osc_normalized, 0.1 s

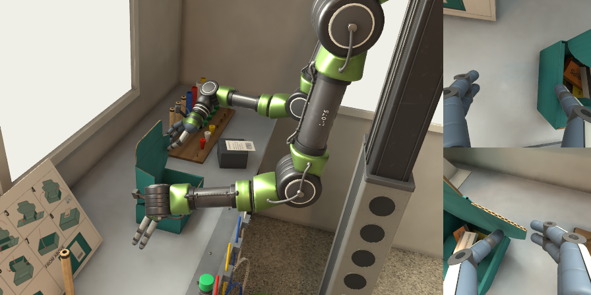R 573 -154 158, 61 32 -73, 45 -89 -2, 42, tips 0 -30 146, 12 29 147, -12 29 147. L 496 187 73, 35 -17 -92, -4 -99 16, 120, tips 0 69 145, 12 -67 147, -12 -68 147. Base. Camera 100 1063 920, 19 -84 -51, -96 -27 9

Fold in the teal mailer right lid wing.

[-0.005, 0.037, 0.002, 0.000, 0.002, -0.057, 0.34, 0.000, 0.000, 0.000, 0.000, 0.000, 0.000, 0.000, 0.000, 0.000, 0.000, 0.000, 0.000, 0.000, 0.000, 0.000, -0.66, 0.000, 0.000, 0.000, 0.000, 0.000, 0.000, 0.000, 0.000, 0.000, 0.000, 0.000, 0.000]
